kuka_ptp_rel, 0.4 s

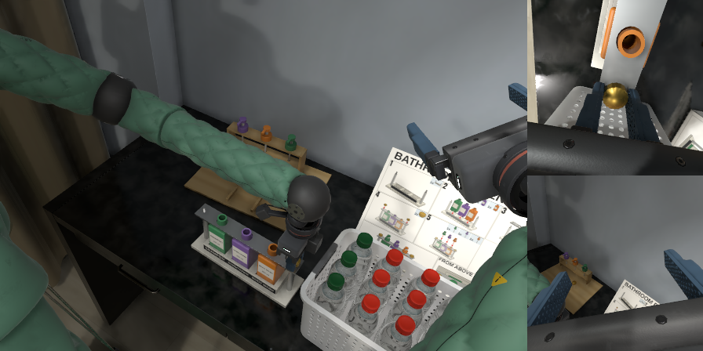R joints 1 36 40 126 -84 78 -55, 582 -511 629, 71 67 -21, 68 -59 43, 110. L joints 49 -4 -85 82 48 -90 2, 570 -328 140, 0 0 -100, 99 15 0, 27. Torso joints 910. Base. Camera 129 -574 896, 55 44 -71, 66 -75 5

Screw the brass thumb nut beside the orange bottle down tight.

R: PTP_REL {A1 0.05, A2 0.04, A3 -0.05, A4 -0.01, A5 -0.02, A6 -0.01, A7 0.05}
L: PTP_REL {A1 6.22, A2 0.02, A3 -7.25, A4 -0.03, A5 7.02, A6 5.41, A7 -44.00}
L: GRIP(0.0)
